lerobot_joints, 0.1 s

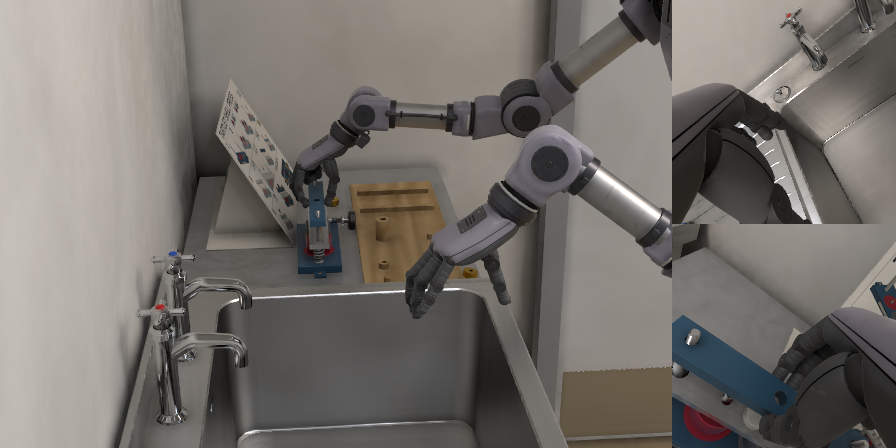R joints 41 11 53 14 -56 -8, 693 -369 118, 2 2 -100, 100 0 2, 30, tips 15 24 125, 22 69 126, 5 69 125, -12 43 56, -28 40 51. L joints 17 41 115 38 -89 16, 520 425 293, 0 0 -100, -100 0 0, 96, tips 15 12 123, 26 -105 124, 5 -106 125, -16 -106 122, -40 -102 103. Torso joints 588. Base. Camera 715 1608 923, -3 -92 -40, -100 4 -3
{"right_j1.pos": 40.8, "right_j2.pos": 10.7, "right_j3.pos": 52.9, "right_j4.pos": 13.8, "right_j5.pos": -56.4, "right_j6.pos": -7.6, "right_grip.pos": 31, "right_thumb_x.pos": 15.2, "right_thumb_y.pos": 23.9, "right_thumb_z.pos": 124.6, "right_index_x.pos": 22.4, "right_index_y.pos": 68.8, "right_index_z.pos": 125.8, "right_middle_x.pos": 5.0, "right_middle_y.pos": 68.8, "right_middle_z.pos": 125.4, "right_ring_x.pos": -11.8, "right_ring_y.pos": 43.0, "right_ring_z.pos": 56.0, "right_little_x.pos": -27.8, "right_little_y.pos": 40.3, "right_little_z.pos": 50.7, "left_j1.pos": 16.6, "left_j2.pos": 40.5, "left_j3.pos": 115.1, "left_j4.pos": 37.5, "left_j5.pos": -89.2, "left_j6.pos": 16.0, "left_grip.pos": 100, "left_thumb_x.pos": 15.0, "left_thumb_y.pos": 12.0, "left_thumb_z.pos": 123.1, "left_index_x.pos": 25.9, "left_index_y.pos": -105.4, "left_index_z.pos": 124.4, "left_middle_x.pos": 5.0, "left_middle_y.pos": -106.2, "left_middle_z.pos": 125.3, "left_ring_x.pos": -16.1, "left_ring_y.pos": -106.3, "left_ring_z.pos": 121.7, "left_little_x.pos": -39.7, "left_little_y.pos": -102.0, "left_little_z.pos": 103.2, "t1.pos": 588.1, "forward.pos": 0.0, "left.pos": 0.0, "turn_left.pos": 0.0}

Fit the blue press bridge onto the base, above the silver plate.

{"right_j1.pos": 40.8, "right_j2.pos": 10.7, "right_j3.pos": 53.5, "right_j4.pos": 13.8, "right_j5.pos": -57.0, "right_j6.pos": -7.5, "right_grip.pos": 31, "right_thumb_x.pos": 15.2, "right_thumb_y.pos": 23.9, "right_thumb_z.pos": 123.6, "right_index_x.pos": 22.4, "right_index_y.pos": 69.8, "right_index_z.pos": 125.8, "right_middle_x.pos": 5.0, "right_middle_y.pos": 69.8, "right_middle_z.pos": 125.4, "right_ring_x.pos": -11.7, "right_ring_y.pos": 43.1, "right_ring_z.pos": 56.0, "right_little_x.pos": -27.6, "right_little_y.pos": 40.4, "right_little_z.pos": 50.6, "left_j1.pos": 16.6, "left_j2.pos": 40.5, "left_j3.pos": 115.1, "left_j4.pos": 37.5, "left_j5.pos": -89.2, "left_j6.pos": 16.0, "left_grip.pos": 100, "left_thumb_x.pos": 15.0, "left_thumb_y.pos": 12.0, "left_thumb_z.pos": 123.1, "left_index_x.pos": 25.9, "left_index_y.pos": -105.4, "left_index_z.pos": 124.4, "left_middle_x.pos": 5.0, "left_middle_y.pos": -106.2, "left_middle_z.pos": 125.3, "left_ring_x.pos": -16.1, "left_ring_y.pos": -106.3, "left_ring_z.pos": 121.7, "left_little_x.pos": -39.7, "left_little_y.pos": -102.0, "left_little_z.pos": 103.2, "t1.pos": 588.1, "forward.pos": 0.0, "left.pos": 0.0, "turn_left.pos": 0.0}
